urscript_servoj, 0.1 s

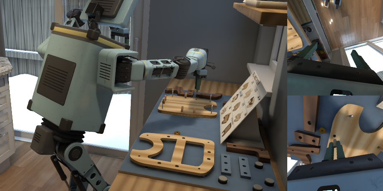R joints 107 19 -72 38 -106 98 48, 671 -269 109, -1 0 -100, -51 -86 1, 10. L joints 147 38 -95 108 122 -97 71, 404 155 312, 0 0 -100, 0 100 0, 110. Torso joints 450. Base. Camera -834 -1191 638, 70 63 -33, 68 -73 5
servoj([1.8612, 0.3335, -1.2483, 0.6711, -1.8523, 1.7031, 0.8426]) # right
rq_move(231) # right
servoj([2.5588, 0.6585, -1.6584, 1.8838, 2.1218, -1.6968, 1.2410]) # left
rq_move(0) # left
set_torso([0.450])
set_base([0.000, 0.000, 0.0000])

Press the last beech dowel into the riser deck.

servoj([1.8384, 0.3247, -1.2532, 0.6497, -1.8586, 1.6651, 0.8302]) # right
rq_move(254) # right
set_base([0.000, 0.000, -0.0004])
